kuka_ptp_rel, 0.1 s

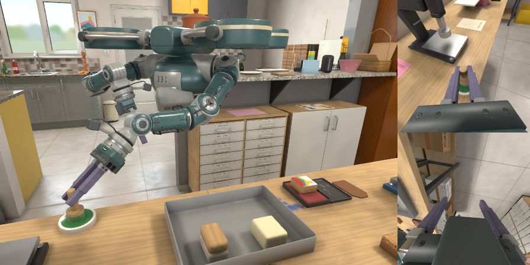R joints 73 21 -68 101 -93 91 -61, 303 10 101, -10 32 -94, -68 -71 -17, 80. L joints 59 7 -46 48 -150 41 14, 617 69 68, 77 -24 -59, -30 -95 0, 16. Torso joints 574. Camera 890 540 379, -84 -45 -32, -47 88 0

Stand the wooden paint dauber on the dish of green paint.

L: PTP_REL {A1 -0.24, A2 0.22, A3 0.01, A4 0.43, A5 -0.09, A6 -0.05, A7 0.09}
L: GRIP(27.3)
